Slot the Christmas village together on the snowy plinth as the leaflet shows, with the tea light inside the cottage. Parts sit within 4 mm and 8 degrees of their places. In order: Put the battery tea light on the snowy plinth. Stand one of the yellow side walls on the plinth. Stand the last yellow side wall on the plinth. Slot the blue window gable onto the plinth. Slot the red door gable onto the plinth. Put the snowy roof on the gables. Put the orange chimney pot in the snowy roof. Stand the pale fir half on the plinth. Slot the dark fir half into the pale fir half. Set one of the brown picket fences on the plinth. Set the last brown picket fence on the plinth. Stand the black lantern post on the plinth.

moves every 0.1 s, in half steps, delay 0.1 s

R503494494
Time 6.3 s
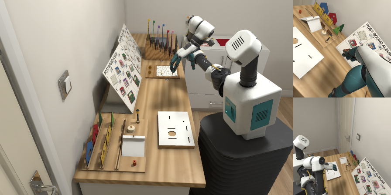C535 R551635511500600500403500475096t515488623i521606624m504606625r487607622l472604602e574637576

R503490494e496500499
R503484494e500490500
R504472496e504480501
R505462494e500472500
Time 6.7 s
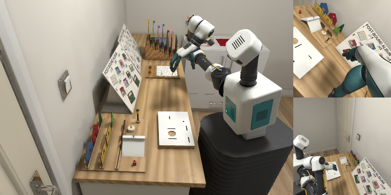C535 R551634511500600500403500475096t515488623i521606624m504606625r487607622l472604602e574637576

R505454494500500503500e503462500
R504446493e551436513
R504438493e593412521
R503436494e593406518
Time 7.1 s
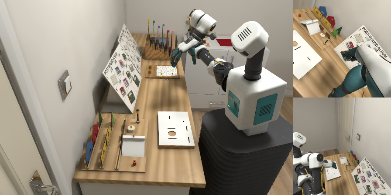C535 R551626511499600500403499475096t515488623i521606624m504606625r487607622l472604602e578629577

R504442493e547428508
R500448492e514448502
R498450493e503454503
R497448494e509448503
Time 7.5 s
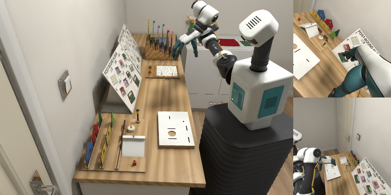C535 R552615511499600500403499475096t515488623i521606624m504606625r487607622l472604602e593612580

R500448494e516444504
R501448493e514446502
R501448493e511446502
R498450493e503452503
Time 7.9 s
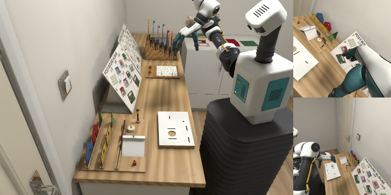C535 R552606511499600500403499475096t515488623i521606624m504606625r487607622l472604602e597601580

R497452494e499456501
R497450494e507450501
R497452494e501456501
R500450494e507452501
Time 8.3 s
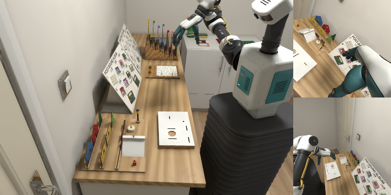C535 R552598511499600500403499475096t515488623i521606624m504606625r487607622l472604602e600589581

R498452493e501456501
R498452493e501454501
R498452493e499456501
R498452493e496458502
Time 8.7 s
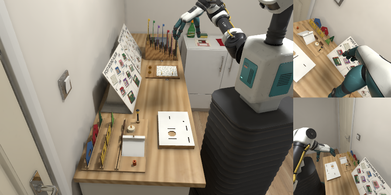C535 R552589511499600500403499475096t515488623i521606624m504606625r487607622l472604602e603579581

R497452494e496458502
R497452494e496458502
R497452494501500499500e496458502
R498452493e490460502
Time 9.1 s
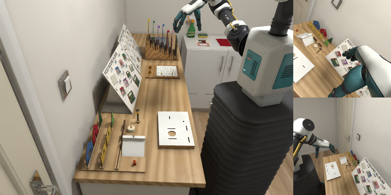C535 R551581511499600500403499475096t515488623i521606624m504606625r487607622l472604602e605568581

R498448493e493456502
R497448492e493456502
R496448493e490460502
R497452494e477474504
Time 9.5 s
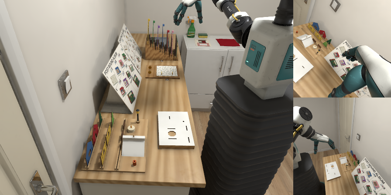C535 R552572511500600501403500475096t515488623i521606624m504606625r487607622l472604602e606558581

R497460494e462492505
R497470492e469498504
R496480493e482498502
Re494502500
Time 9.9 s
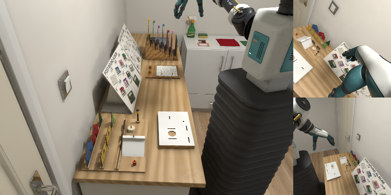C535 R551565511500600500403500475096t515488623i521606624m504606625r487607622l472604602e603552581

hold
hold
hold
hold
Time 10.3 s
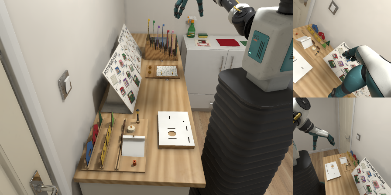C535 R551565511500600501403500475096t515488623i521606624m504606625r487607622l472604602e603551581

hold
B502506506
R498494493 B507519518
B512534531
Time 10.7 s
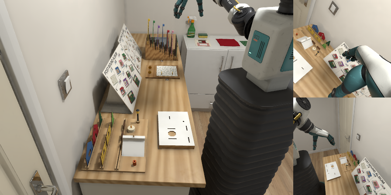C535 R551565510500600500403500474096t515488623i521606624m504606625r487607622l472604602e602551580

R495492473501500499500 B514543539
B515545540
R497488480 B512536533
B508521519
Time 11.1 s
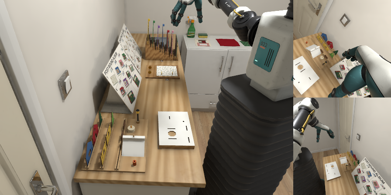C535 R545565481500600501407501464096t515488623i521606624m504606625r487607622l472604602e592549561

hold
hold
hold
hold
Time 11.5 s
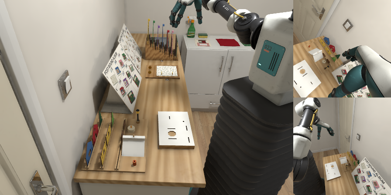C535 R544564478500600499407500462096t515488623i521606624m504606625r487607622l472604602e583554554

hold
hold
hold
hold
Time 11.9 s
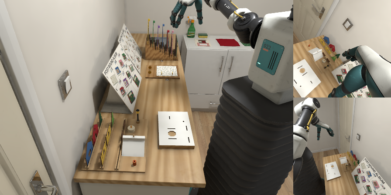C535 R544565477500600501407500462096t515488623i521606624m504606625r487607622l472604602e587550554

hold
hold
hold
hold
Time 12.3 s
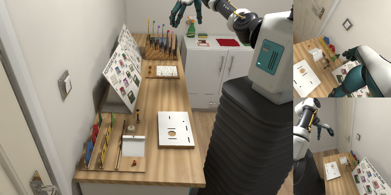C535 R544565478500600500407500462096t515488623i521606624m504606625r487607622l472604602e585552554

Ri501500500r500487501l500497502
Ri502500500m501500500r500460494l502476507
Rm502500500r502439468l506444494
Ri502500500m502500500r503448451l507439465
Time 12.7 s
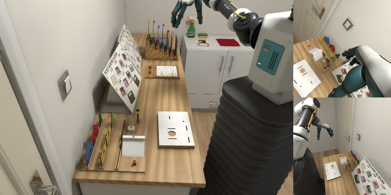C535 R544565478500600500407500462096t515488623i522605624m504606625r487579620l473590608e586551554

Rr502475452l504461454
Rr501495473l502489464
Rl500500488
Rl501500498
